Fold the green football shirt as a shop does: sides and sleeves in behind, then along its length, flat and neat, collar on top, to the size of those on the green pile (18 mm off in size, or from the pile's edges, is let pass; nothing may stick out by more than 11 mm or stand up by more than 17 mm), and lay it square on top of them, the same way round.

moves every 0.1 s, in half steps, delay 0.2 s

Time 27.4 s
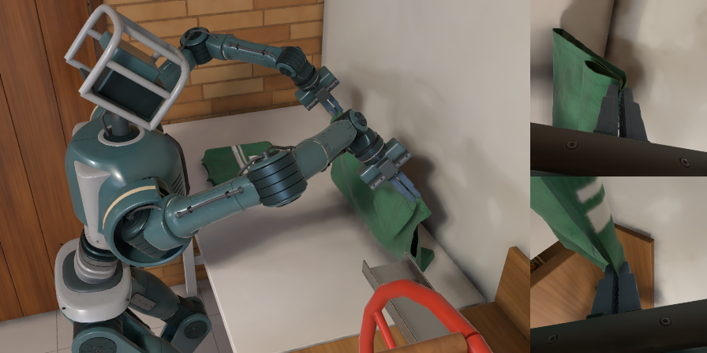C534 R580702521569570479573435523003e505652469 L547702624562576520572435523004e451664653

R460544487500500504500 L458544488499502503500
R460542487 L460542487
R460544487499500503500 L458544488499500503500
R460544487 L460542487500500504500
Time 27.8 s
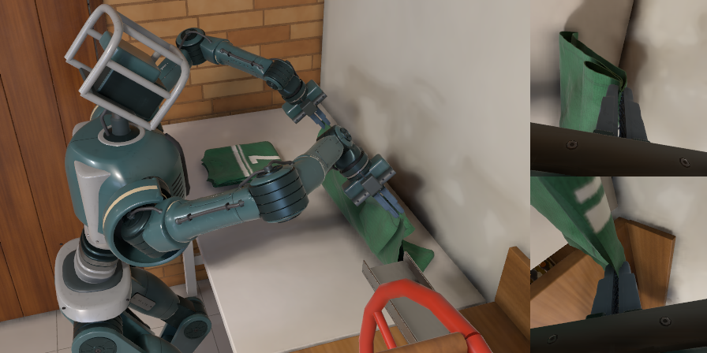C534 R570711518567571479574437523003e505656462 L538712621561577519574437523004e446667657

R459544485499500503500 L460542487500500504500
R457542486500500504500 L458542488499500503500
R457542486498500505500e504520483 L457542486499500503500
R458542488e507530482 L457542486498500505500
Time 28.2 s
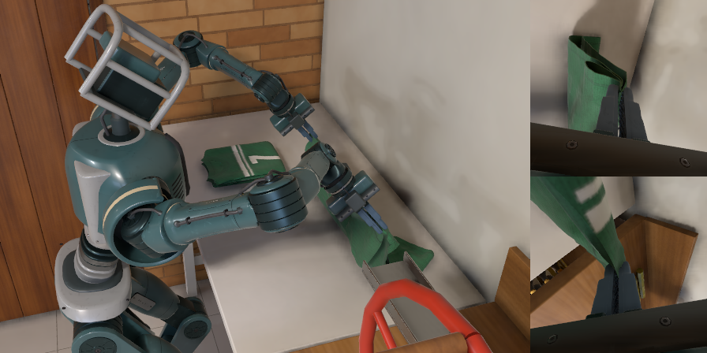C534 R563719515567571479575438524003e505658459 L530719618559579519575438524004e444669659

R460542487499500503500 L457542486
R460542487500500504500 L458542488500500504500e493508505
R457542486498500505500 L458540488500500504500e493506505
R457542486498500505500 L460540487498500505500
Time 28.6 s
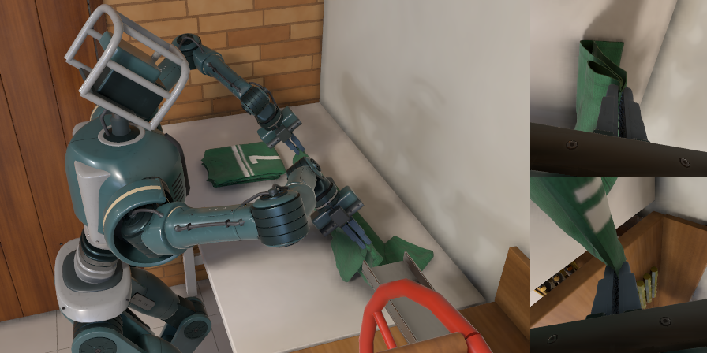C534 R553729512564573478576440524003e506664455 L520729615557580518577440524004e441673662

R460538487500502504500 L460540487
R462536488500502504500 L462536488500500504500
R465534489498500505500e506522493 L465532489500500504500
R470530491e507530486 L470528491
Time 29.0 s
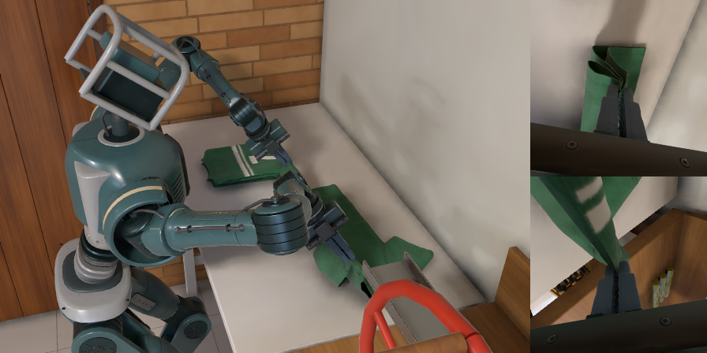C534 R545737510562575477578443524003e506667453 L512737613554582517578443525004e440675663

R474526491499500503500e505526491 L473526492497500503500
R480520494499500503500 L478520494
R482516495 L482516495499500503500
R487512495 L487512495
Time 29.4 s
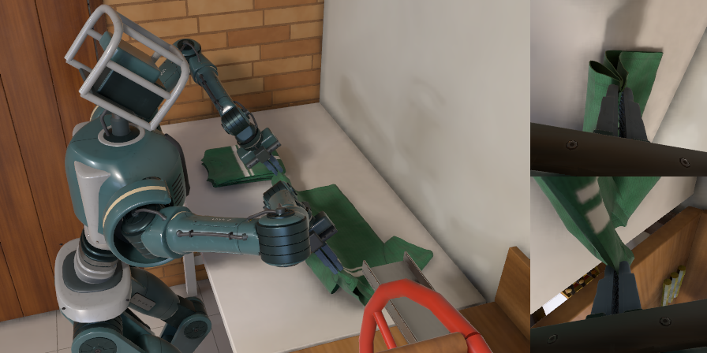C534 R540742508561576477579444525003e507671452 L507742611553583517579445525004e440677664

R492508497 L491508495
R496504500 L495504498
hold
hold
